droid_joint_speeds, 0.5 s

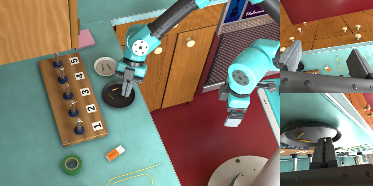R joints -4 41 88 19 37 -77, 708 -172 35, 25 52 -81, -90 44 0, 3. L joints -39 18 116 -18 60 38, 447 39 206, 0 0 -100, 22 98 0, 94. Camera 934 669 1301, -18 -54 -82, -98 19 8

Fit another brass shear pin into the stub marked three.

[-0.08, -0.02, -0.05, -0.32, -0.24, 0.82, 1.00, 0.00, 0.00, 0.00, 0.00, 0.00, 0.00, 0.00]
